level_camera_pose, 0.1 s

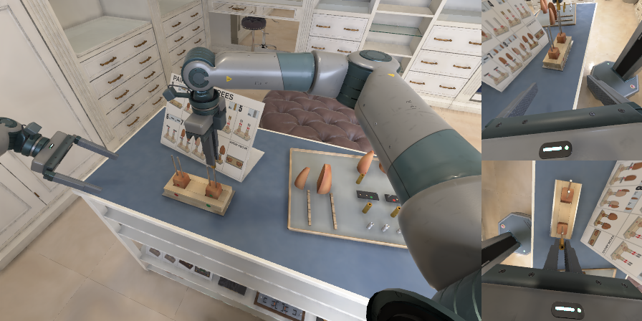R -80 469 459, 1 100 -1, 35 1 94, 14. L -425 547 474, 79 62 2, 2 0 -100, 128. Base. Head -19 46. Camera 681, 0 72 69, 100 0 0
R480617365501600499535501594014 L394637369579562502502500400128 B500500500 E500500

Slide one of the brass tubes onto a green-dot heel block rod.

R480618365501600499535501594007
